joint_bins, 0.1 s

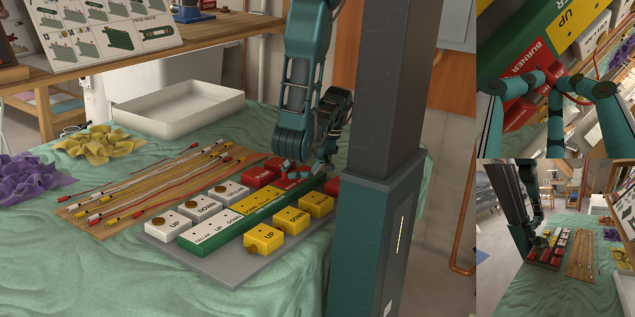R joints 85 -17 120 6 -107 -107, 206 -136 887, 66 33 -68, 63 25 73, 12, tips 0 -23 153, 9 5 150, -9 5 150. Torso joints 775. Base. Camera -490 1075 1549, 53 -74 -42, -81 -59 2

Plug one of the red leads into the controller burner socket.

127 128 126 128 130 129 0 128 128 128 128 128 128 128 128 128 128 128 128 128
